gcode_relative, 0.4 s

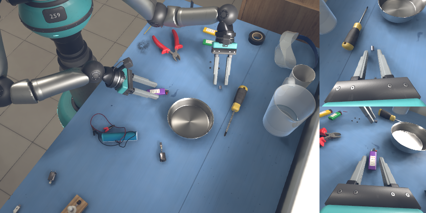R 281 251 18, 15 80 -59, 98 -19 0, 40. L 310 491 15, 63 -23 -74, -35 -94 0, 28. Camera 844 114 885, -49 14 -86, 28 96 -1

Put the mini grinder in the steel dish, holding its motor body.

T1 G91 G1 X-0.4 Y-6.8 Z24.4
T2 G91 G1 X-4.0 Y0.4 Z26.2
